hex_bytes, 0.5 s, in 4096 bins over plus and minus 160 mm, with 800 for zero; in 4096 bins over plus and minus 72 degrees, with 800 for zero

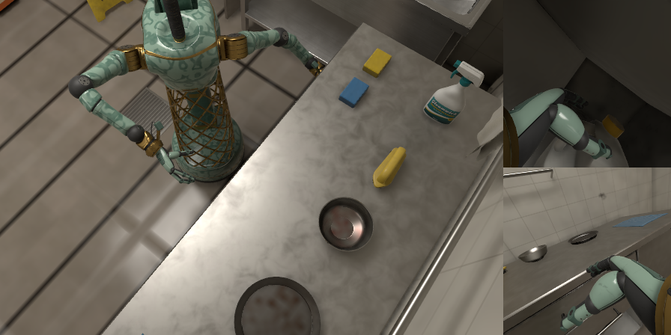R -206 1235 499, 88 46 9, 8 3 -100, 81, tips 13 -9 104, 18 87 105, 4 88 106. L 341 1443 871, 4 11 -99, -100 -1 -4, 77, tips 13 5 104, 18 -84 105, 4 -87 104. Camera 2188, -1 93 37, 100 1 0

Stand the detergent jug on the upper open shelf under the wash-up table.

7FC8067FE7FF8008010008008008008008008008008008007D57F35817FF800800126800800800800800800800800800
